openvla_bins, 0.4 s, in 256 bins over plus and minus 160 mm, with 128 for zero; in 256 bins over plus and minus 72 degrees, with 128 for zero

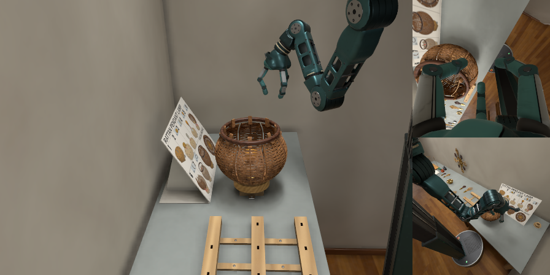R 268 -175 1508, 2 92 40, 97 8 -23, 60, tips 0 -38 152, 33 19 152, -34 19 153. Base. Camera 855, -7 -89 -44

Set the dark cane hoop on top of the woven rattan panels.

done
